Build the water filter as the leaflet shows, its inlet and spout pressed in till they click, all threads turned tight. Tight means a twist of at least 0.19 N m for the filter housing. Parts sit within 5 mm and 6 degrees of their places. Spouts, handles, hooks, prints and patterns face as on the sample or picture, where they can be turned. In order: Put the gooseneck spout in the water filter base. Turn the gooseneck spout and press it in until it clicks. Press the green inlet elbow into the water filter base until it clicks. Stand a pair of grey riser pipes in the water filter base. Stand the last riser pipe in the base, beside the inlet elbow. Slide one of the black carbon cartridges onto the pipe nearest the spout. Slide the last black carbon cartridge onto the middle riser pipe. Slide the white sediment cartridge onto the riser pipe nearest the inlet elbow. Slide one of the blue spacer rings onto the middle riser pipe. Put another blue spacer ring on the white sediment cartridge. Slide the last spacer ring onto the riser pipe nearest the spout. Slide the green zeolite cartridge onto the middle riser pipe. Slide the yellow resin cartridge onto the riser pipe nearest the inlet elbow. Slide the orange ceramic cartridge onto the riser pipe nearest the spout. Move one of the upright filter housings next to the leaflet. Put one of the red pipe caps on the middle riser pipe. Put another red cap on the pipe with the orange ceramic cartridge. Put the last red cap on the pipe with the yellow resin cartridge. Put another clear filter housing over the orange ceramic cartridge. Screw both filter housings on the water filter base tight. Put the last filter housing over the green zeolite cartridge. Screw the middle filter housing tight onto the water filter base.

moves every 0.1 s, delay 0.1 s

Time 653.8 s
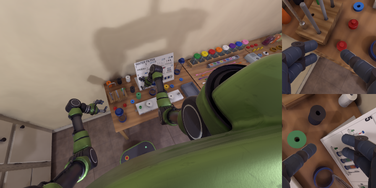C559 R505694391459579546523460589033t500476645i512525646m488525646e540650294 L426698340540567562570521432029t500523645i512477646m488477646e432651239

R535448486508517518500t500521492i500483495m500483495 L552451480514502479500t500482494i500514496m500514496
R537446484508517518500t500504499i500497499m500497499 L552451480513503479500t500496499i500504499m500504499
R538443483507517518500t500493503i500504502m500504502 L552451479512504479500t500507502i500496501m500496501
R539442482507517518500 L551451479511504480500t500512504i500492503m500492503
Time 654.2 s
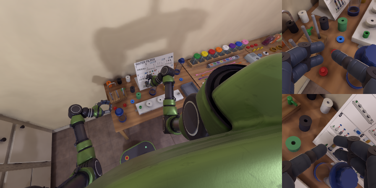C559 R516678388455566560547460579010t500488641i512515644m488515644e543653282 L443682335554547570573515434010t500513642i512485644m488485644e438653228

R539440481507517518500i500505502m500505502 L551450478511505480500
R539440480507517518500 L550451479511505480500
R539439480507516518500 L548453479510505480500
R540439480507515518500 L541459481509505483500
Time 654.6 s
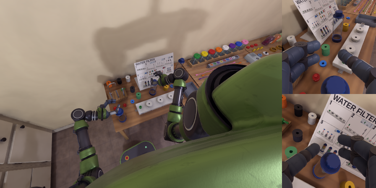C559 R528659382456552573567465565027t500477646i512522647m488522647e543654274 L459666328565527571572507431027t500523645i512478647m488478647e442654219

R540439480507515518500 L532468485507504486500
R540439479507514517500 L521478490505503491500
R540440479506514516500 L512488494
R540440478506513516500
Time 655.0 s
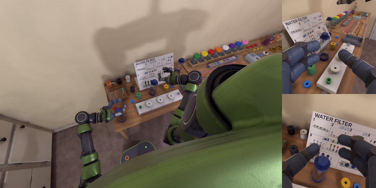C559 R541640376460538584583475551028t500477646i512522647m488522647e543654270 L469656324570512570570502429027t500523645i512478647m488478647e443654215

R540440477505512515500
R541440477505510515500
R541440476505509514500
R542441476505508513500
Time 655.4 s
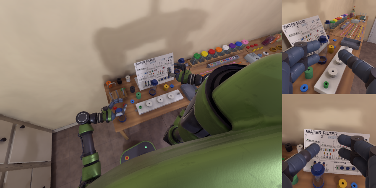C559 R554621369466527590591487538028t500477646i512522647m488522647e546654272 L469655324571511570570501429027t500523645i512478647m488478647e443654215

R542441475504507512500
R541443475504506511500
R538445476503506510500
R533453479503505508500
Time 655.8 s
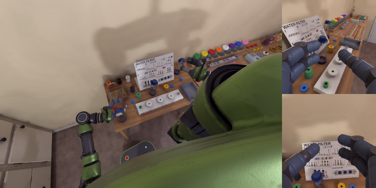C559 R567602362470519593595498531028t500477646i512522647m488522647e555652278 L469655324571511570570501429027t500523645i512478647m488478647e443654215

R525464483502503507500
R516476488
R508487493501501502500
hold
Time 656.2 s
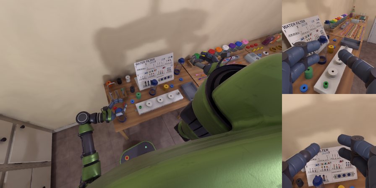C559 R575591357472515595596504528028t500477646i512522647m488522647e562651280 L469655324571511570570502429027t500523645i512478647m488478647e443654215

hold
hold
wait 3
R499498496 L500499497
hold
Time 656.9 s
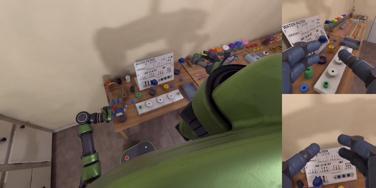C559 R575591357473515595596504527028t500477646i512522647m488522647e562651280 L469655324571511570570502429027t500523645i512478647m488478647e443654215

hold
hold
hold
B500501500
